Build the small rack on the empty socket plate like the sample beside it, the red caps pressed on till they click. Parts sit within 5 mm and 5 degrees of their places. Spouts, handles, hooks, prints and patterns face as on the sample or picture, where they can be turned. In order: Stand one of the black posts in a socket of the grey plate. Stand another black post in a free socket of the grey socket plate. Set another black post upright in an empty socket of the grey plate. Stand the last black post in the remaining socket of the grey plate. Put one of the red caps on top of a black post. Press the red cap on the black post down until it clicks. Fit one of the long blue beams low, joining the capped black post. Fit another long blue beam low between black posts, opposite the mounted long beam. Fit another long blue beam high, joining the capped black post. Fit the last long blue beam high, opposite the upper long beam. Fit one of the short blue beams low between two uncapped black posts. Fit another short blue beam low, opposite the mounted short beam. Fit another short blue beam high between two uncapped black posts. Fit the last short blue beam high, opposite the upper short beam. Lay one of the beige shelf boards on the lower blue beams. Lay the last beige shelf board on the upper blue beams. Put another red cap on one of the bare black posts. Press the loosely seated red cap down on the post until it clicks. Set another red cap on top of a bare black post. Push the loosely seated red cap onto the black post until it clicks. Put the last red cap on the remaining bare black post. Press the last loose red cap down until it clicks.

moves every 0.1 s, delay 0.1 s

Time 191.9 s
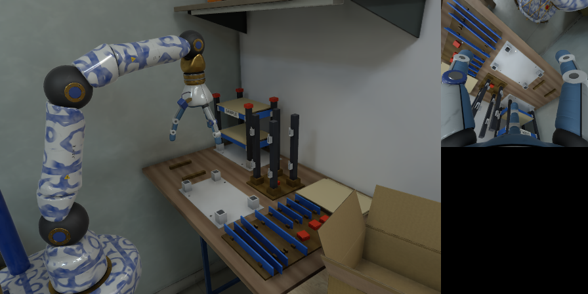C523 R482577463500600500434500576142t500418647i571541647m429541647e419529414

hold
R500497500
R500491500e500491500
R500482500e500482500
R500476500e500477500
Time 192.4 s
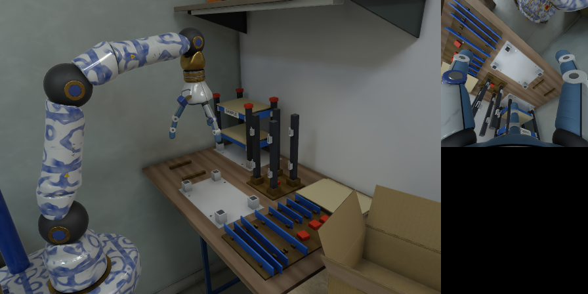C523 R482573463500600500434500576142t500418647i571541647m429541647e419525414

R500474500e501478500
R500475500e501478500
R500477500e500478500
R500479500e500478500
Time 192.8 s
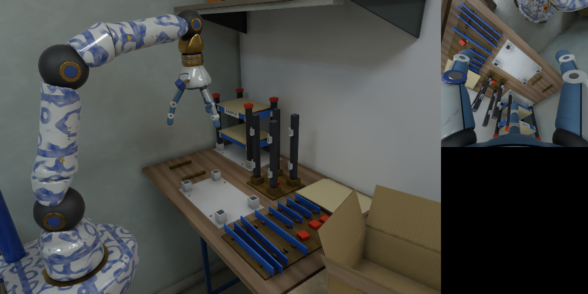C523 R482562463500600500434500576142t500418647i571541647m429541647e419516414

R500485500e499478500
R500493499e499486500
hold
R500499500
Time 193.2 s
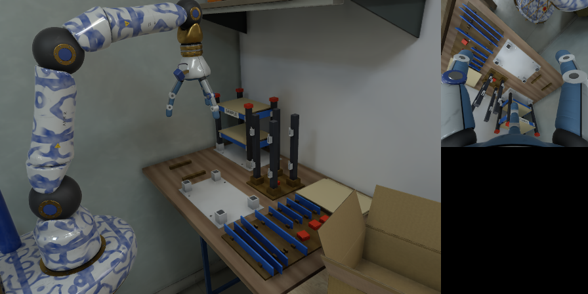C523 R482559463500600500434500576142t500418647i571541647m429541647e419510414

hold
hold
R500500500
B503506498
B508515495
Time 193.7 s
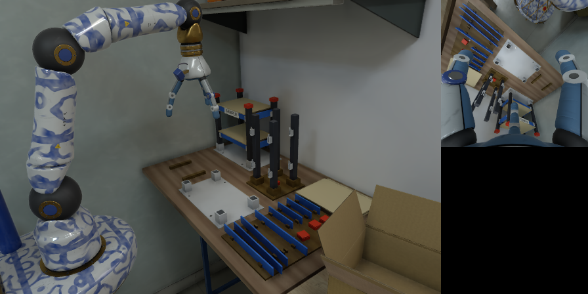C523 R482558463500600500434500576142t500418647i571541647m429541647e419510415

B513527491
B518537488
B522545485
B526551482
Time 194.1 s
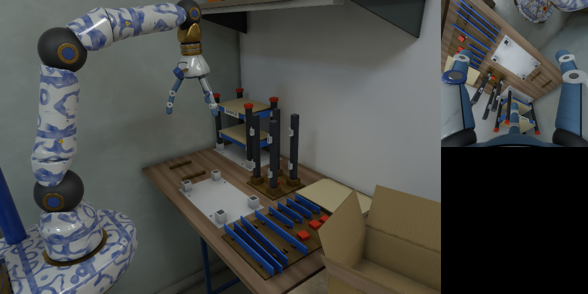C523 R480558476500600500437500578142t500418647i571541647m429541647e415510429

B528556481
B530559480
B530559480
B529557481
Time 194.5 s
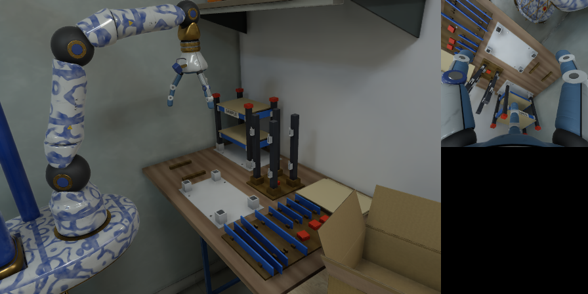C523 R478558497500600500442500581142t500418647i571541647m429541647e411510454

B526553482
B523546484
B519538487
B514528491
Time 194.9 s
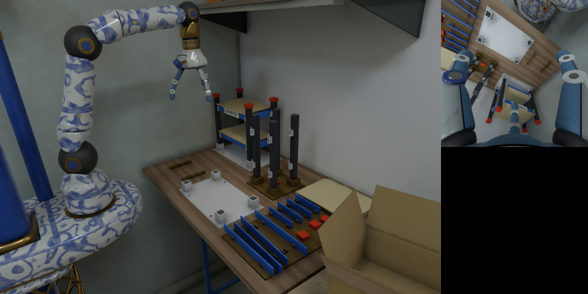C523 R477558513500600500445500584142t500418647i571541647m429541647e408510475

B508518494
hold
hold
hold
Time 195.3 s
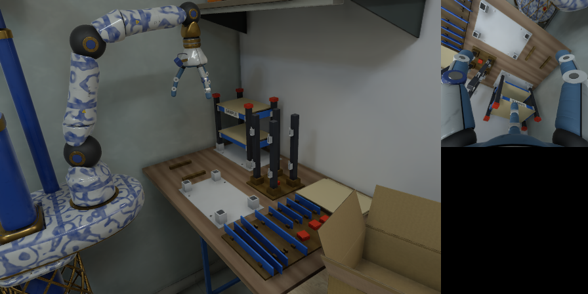C523 R477558519500600500447500585142t500418647i571541647m429541647e408510479

hold
hold
hold
R500500499500501500500
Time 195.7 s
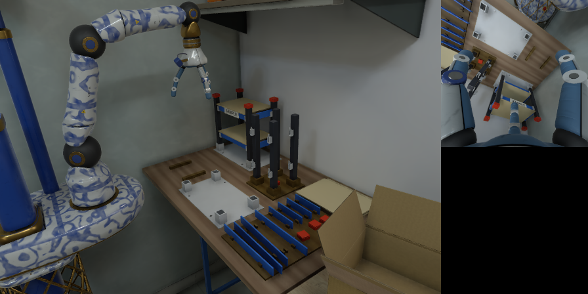C523 R477558518500600500447500585142t500418647i571541647m429541647e408510479

R499500499500505502500t500506500i495497500m505497500
R499500498501510504500t500512500i490494500m510494500
R498500496502518506500t500511500i490494500m510494500
R497500494502526508500t500509499i491495499m509495499
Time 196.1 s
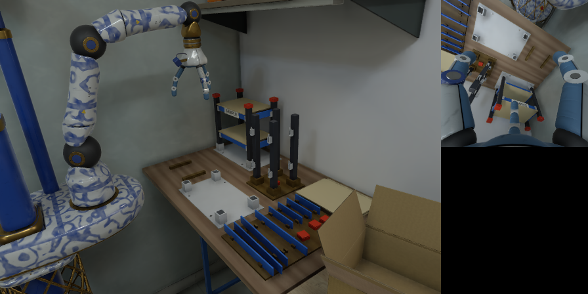C523 R477558518497600501456497590129t500427647i563536647m437536647e409510479

R496499493503531510500t500506500i491495500m509495500
R497500494503533511500t500505500i490495500m510495500
R498500493503533511500t500506500i490494500m510494500
R499501494504533511500t500507500i490494500m510494500
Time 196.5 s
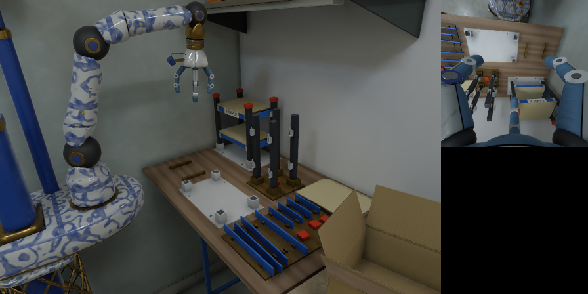C523 R475558515485598510501490599106t500436647i551530647m449530647e411511478

R500501494504533511500t500508500i490494500m510494500
R501501493504533511500t500508500i490494500m510494500
R503502494505533510500t500508500i490494500m510494500
R504503495505533510500t500508500i490494500m510494500
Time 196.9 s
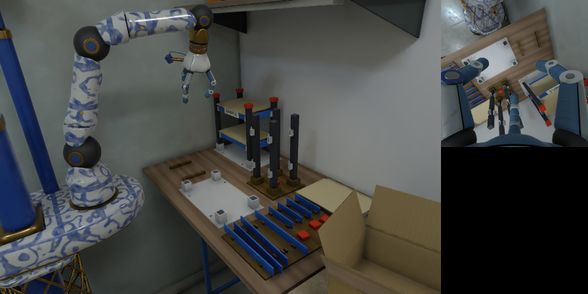C523 R475559513478594526549488586081t500446647i539523647m461523647e411511476

R506503495506533510500t500508500i490494500m510494500
R509503496506534509500t500511500i495497500m505497500
R512504497507534508500t500512500i496498500m504498500
R516505498508533507500t500512500
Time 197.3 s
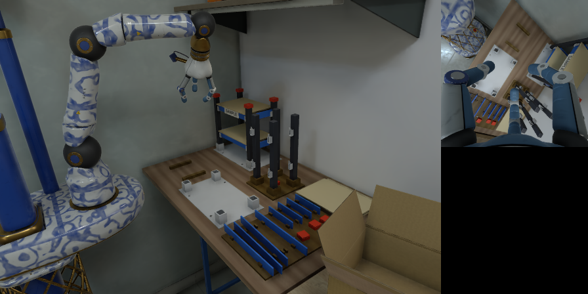C523 R478560512483588544586491551058t500458647i530517647m470517647e409510474

R522507499509533506500t500503499i493496498m507496498
R528508501509533505500t500511496i483490493m517490493
R535511504510533503500t500502500i498499500m502499500
R541514507510533500500t500509498i494496498m506496498
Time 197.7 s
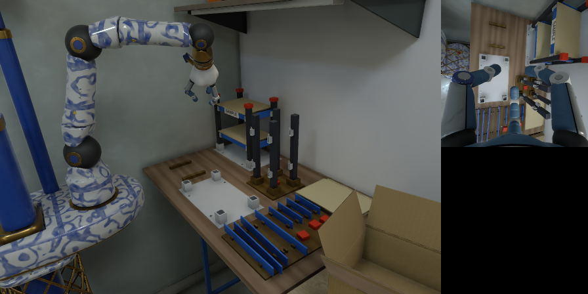C523 R489563512501580559600496504033t500469645i519511643m481511643e408510473

R543517508510534498500t500498502i509505503m491505503
R542519510510534497500
R539521512510534496500
R537524513509534495500
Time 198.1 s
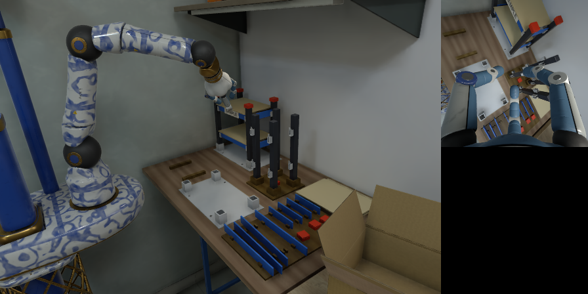C523 R508570516532571563590498456044t500469646i525515646m475515646e409510473

R531526513508533493500
R526526512507530493500
R517522509505523494500
R510516507503515496500
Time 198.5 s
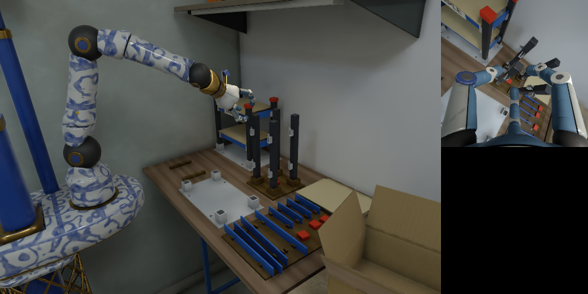C523 R522580520563560549562500421047t500468647i527516646m473515646e410510476

R504508504501508498500
hold
hold
hold
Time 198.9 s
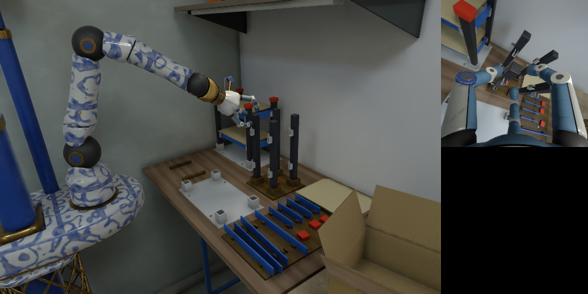C523 R524583521569558543553500415047t500468647i527516646m473515646e410511476

hold
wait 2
R503503501
R506507502
R510513503
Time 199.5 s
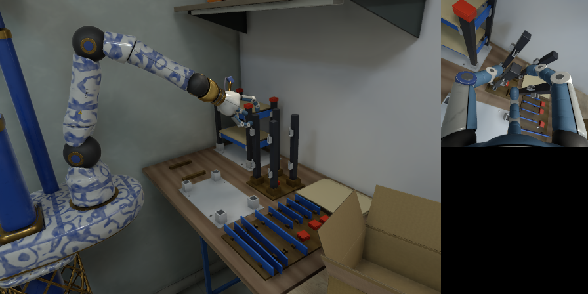C523 R525585522569558543553500415047t500468647i527516646m473515646e412511476

R512516504
R511514504
R508509503
hold
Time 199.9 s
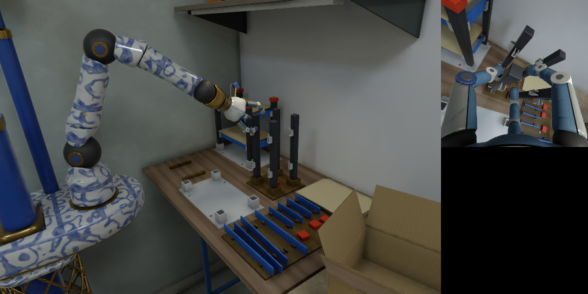C523 R529591523569558544553500415047t500468647i527516646m473515646e419514476

R501501501
hold
Rt500503500i498499500m502499500
Rt500509500i493496500m507496500
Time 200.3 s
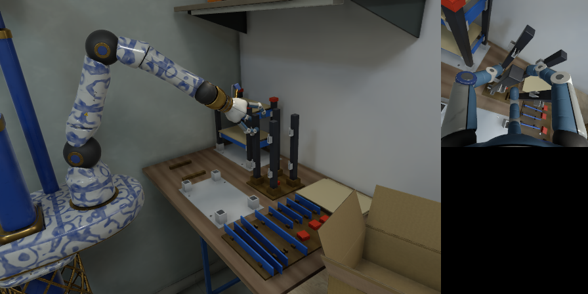C523 R530591523569557544553500415044t500470647i526515646m474515646e419514476

Rt500512500i490494500m510494500
Rt500503500i498499500m502499500
Rt500508496i489494495m511494495
Rt500519490i477486486m524486486
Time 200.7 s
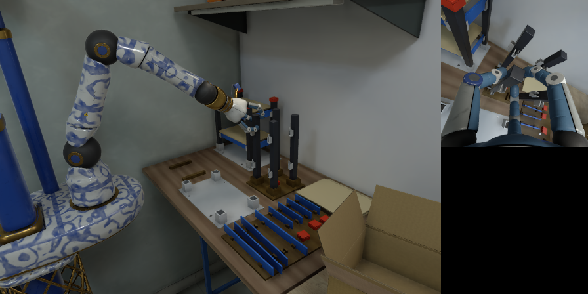C523 R530591523569557544553500415031t500477646i520512646m480512646e419514476

Rt500528483i467481476m533481476
Rt500528484i472481479m526483481
Rt500529483i475480480m516482486
Ri476479481m508481491
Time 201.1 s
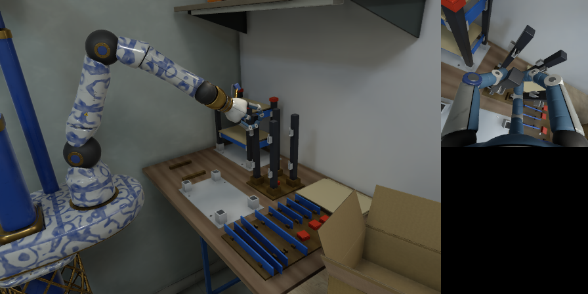C523 R530591523569557544553500415017t500479645i513511643m496510640e419514476

Rm508480491
Rt500528484i477478481m507480490
R500500500
R500499500i478478481m506479491
R500495500
R500488500i478478481m505478491e495498497
R500478500t501529483i479477481m504478491e490496500
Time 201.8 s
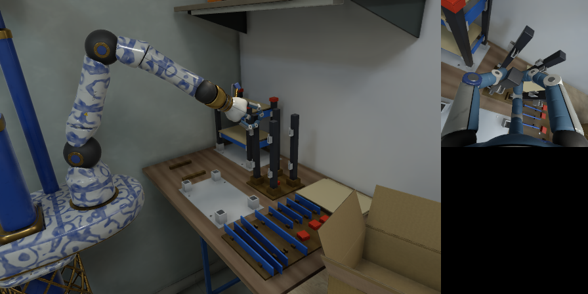C523 R530588523569558543553500415017t500478646i513510643m496510641e418513476

R500471499
R500473497499500500500t501530482i480477481m502478492
R499480491498499500500
R499489480495498501500t501531482i482478483m502479493
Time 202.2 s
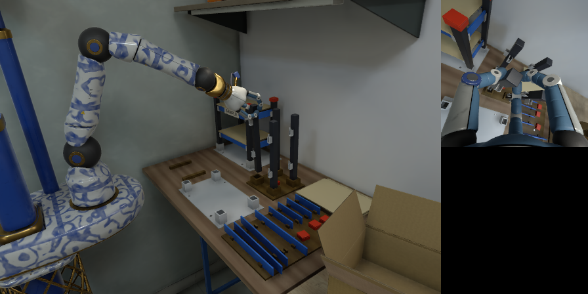C523 R529578520569559543554498416016t500476646i511509643m494508641e413512477

R497496469492498503500
R496499459489497504500t501532481i484477483m501479493
R495501452487496504500
R495502453487496504500t501532481i485476484m500479493
